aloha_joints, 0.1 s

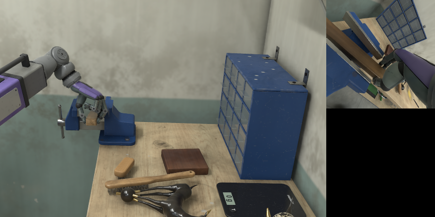R joints -17 102 77 -39 -90 50, 635 61 984, -14 -20 -97, 75 -66 3, 29, tips 17 24 122, 24 68 123, 5 67 123, -8 29 70, -16 30 60. Torso joints 563. Camera -183 -943 1554, 71 60 -37, 67 -74 6
[-0.303, 1.783, 0.077, -0.685, -1.577, 0.871, 0.31, 0.017, 0.024, 0.122, 0.024, 0.068, 0.123, 0.005, 0.067, 0.123, -0.008, 0.029, 0.070, -0.016, 0.030, 0.060, 0.563]

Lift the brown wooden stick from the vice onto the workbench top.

[-0.344, 1.794, 0.102, -0.813, -1.705, 0.805, 0.15, 0.018, 0.059, 0.107, 0.022, 0.047, 0.117, 0.005, 0.049, 0.115, -0.008, 0.028, 0.066, -0.016, 0.030, 0.059, 0.563]
